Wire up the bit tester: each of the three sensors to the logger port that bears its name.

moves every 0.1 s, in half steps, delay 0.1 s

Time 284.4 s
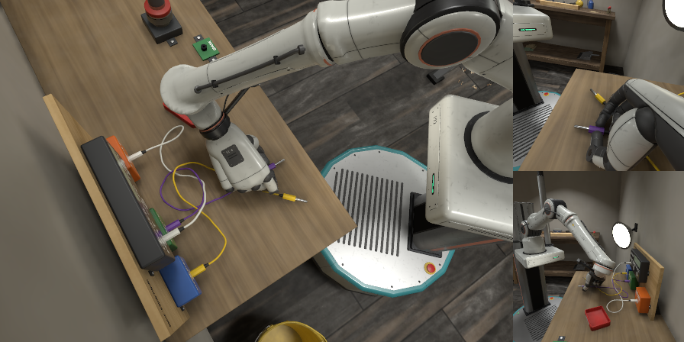C570 R525687315542589517537500407000t525550654i526580656m509562595r486557585l470557576e565572326

R500464500501502502500t501512495i502489494m500501497r499501497l500501498
R500460500500506503500t500507497i501494497m500501497l500501497
R497462502500518507500m500501497r500501497
R492468503503534510500m500501498r500502498l500501498
R488472504504544512500t500508497i501493497
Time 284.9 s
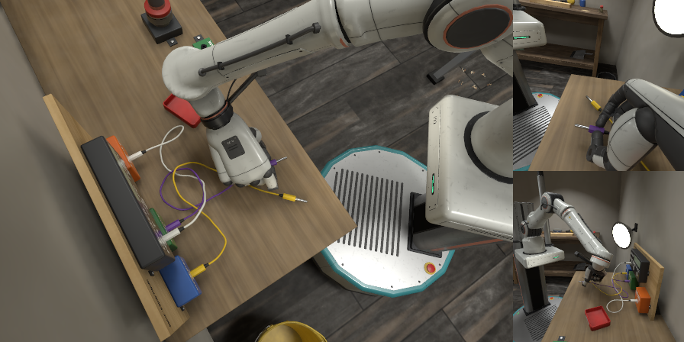C570 R523677315540591512523503403000t525551654i526579656m509564590r486559580l469559573e570562328

R484474505507548512500t501510496i502491496r499502499
R481476502507548512500t501511495i502489495m500500499
R481476502508550511500t501513494i502488494
R480478503510552510500t501514493i502487493
R477478503510550510500t502516492i503485492
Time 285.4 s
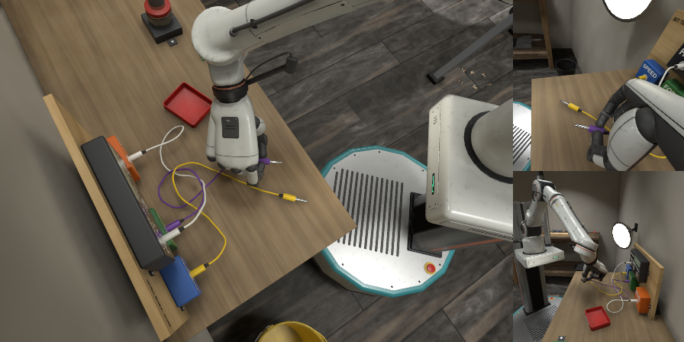C570 R517672315534594502476511404000t525551654i526579656m509564589r485561580l469560572e581548331

R476478501509550508500
R477480500508550507500t502517492i503485492
R477480503506552505500
R477480503506550505500
R476480501505550506500
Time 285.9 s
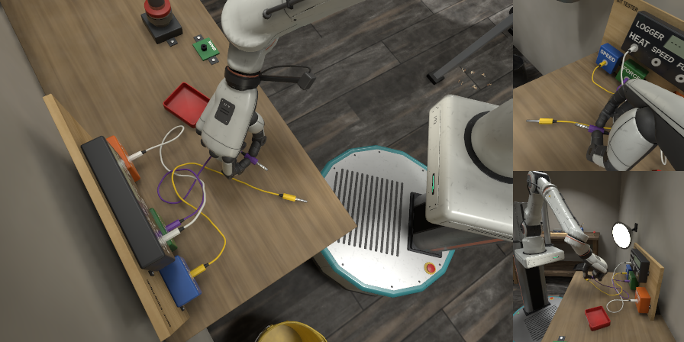C570 R511667315529595494436515424000t525551655i526579656m509564589r485561580l469560572e588539331

R476482501505550506500
R476482501504550505500
R476480501501550504500
R476480501500550507500
R476482501499550508500
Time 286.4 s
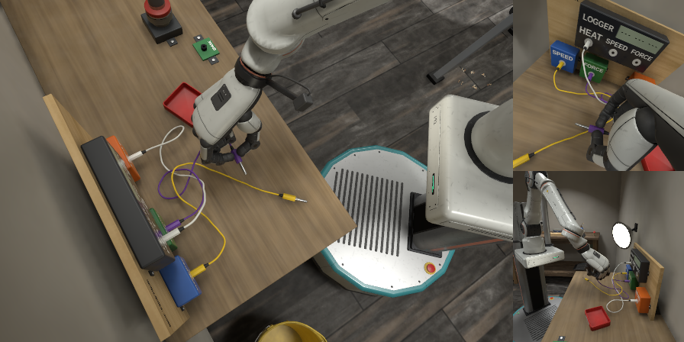C570 R502662315519597483406513468000t525552655i526579656m509564589r485561580l469560572e598531328

R476482501499552508500
R477482500499550508500
R474480499497548510500
R472480499495550514500
R472482496496550515500
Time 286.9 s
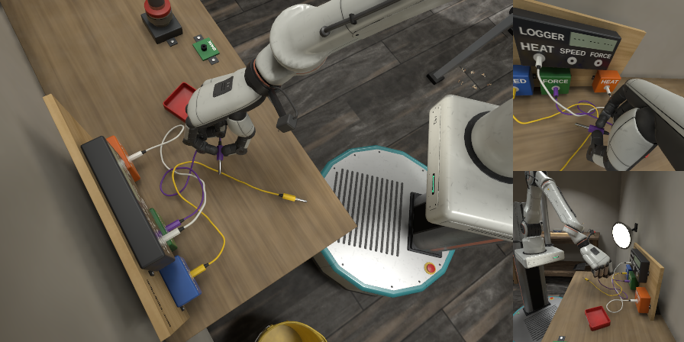C570 R493657314500596474401504516000t525552655i526579656m509564589r485561580l469560572e605527323

R472480496498548517500
R466478495499546518500
R461478495499548518500
R460478493498544514500
R464484492496536505500
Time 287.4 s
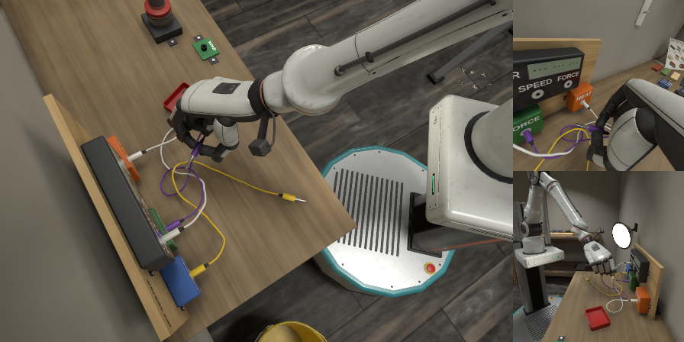C570 R482652313474594476419492558000t525552655i526579656m509564589r485561580l469560572e605527317

R468488494494530499500
R471488495493528498500
R468488494489530496500
R467492493484532492500
R467496490483528490500
